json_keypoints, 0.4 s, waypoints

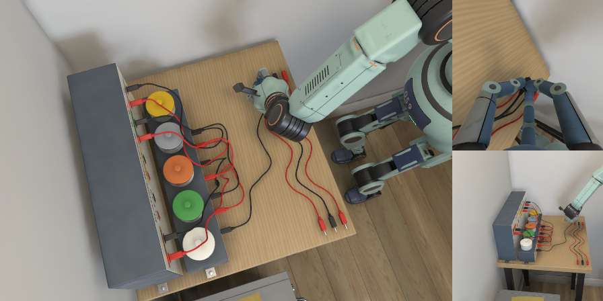R 477 -117 67, 1 -76 -65, -86 -33 38, 3, tips 0 -12 145, 4 2 141, -9 9 146. Camera 668 385 1026, -6 -33 -94, -97 22 -2
{"arm": {"points": [475.9, -25.6, 144.6, 487.1, -113.4, 62.7, 466.9, -121.2, 71.6], "thumb": [0.0, -12.2, 145.4], "index": [3.6, 1.8, 141.4], "middle": [-9.5, 9.0, 146.3]}}

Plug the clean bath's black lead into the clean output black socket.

{"arm": {"points": [484.9, 48.5, 222.6, 530.7, -30.9, 144.5, 518.6, -44.1, 153.3], "thumb": [0.0, -4.6, 141.9], "index": [1.3, 0.9, 140.2], "middle": [0.7, 0.0, 140.0]}}
